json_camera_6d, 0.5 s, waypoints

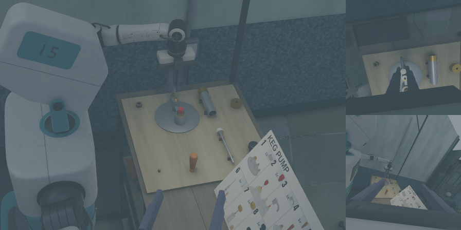R 36 177 1094, 25 -57 78, 94 -4 -33, 128. L 3 -104 1911, -5 71 70, 96 -15 22, 18. Base. Camera 2212, 6 -71 -70
{"right": {"position": [0.036, 0.177, 1.094], "rotation": [-0.213, -0.823, -0.527, 0.945, -0.036, -0.325], "gripper": 0.128}, "left": {"position": [0.003, -0.104, 1.911], "rotation": [-0.259, -0.691, 0.675, 0.964, -0.145, 0.221], "gripper": 0.018}, "base": [0.000, 0.000, 0.000]}

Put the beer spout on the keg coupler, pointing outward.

{"right": {"position": [0.036, 0.177, 1.094], "rotation": [-0.213, -0.823, -0.527, 0.945, -0.036, -0.325], "gripper": 0.128}, "left": {"position": [0.002, -0.096, 1.917], "rotation": [-0.247, -0.694, 0.676, 0.967, -0.129, 0.221], "gripper": 0.000}, "base": [0.000, 0.000, 0.000]}
